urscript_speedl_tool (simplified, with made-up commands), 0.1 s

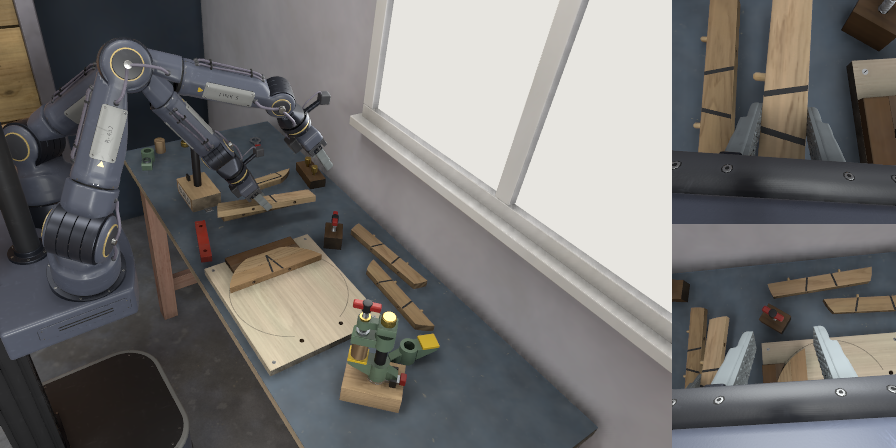R 22 691 1147, 47 83 30, 55 0 -84, 55. L -129 925 1270, 53 81 24, 41 0 -91, 40. Base. Camera 1020, 5 61 79, 100 -9 0

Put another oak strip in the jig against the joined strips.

right: speedl(in_tool([0.000, 0.000, 0.000, 0.00, 0.00, 0.00]), a=5)
right: rq_move(127)
left: speedl(in_tool([-0.092, 0.219, -0.037, 0.11, 0.08, -0.10]), a=5)
left: rq_move(185)
set_base([0.000, 0.000, 0.00])
